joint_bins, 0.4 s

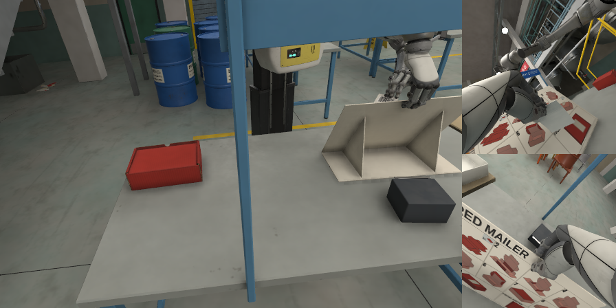R joints 107 33 -100 96 87 -72 106, 672 13 1054, -25 9 -96, 90 -35 -26, 0, tips 17 40 134, 25 54 134, 7 55 134, -11 55 132. L joints 19 72 -55 121 16 30 38, 488 160 993, 26 -79 -56, -18 53 -83, 0, tips 17 -42 134, 25 -53 135, 6 -55 135, -11 -50 131. Torso joints 739. Base. Camera 1163 -799 1409, -78 31 -54, 41 91 -8

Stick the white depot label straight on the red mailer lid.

128 97 133 88 136 123 118 0 128 128 128 128 128 128 128 128 128 128 128 128 128 128 128 128 128 128 128 0 128 128 128 128 128 128 128 128 128 128 128 128 128 128 128 128
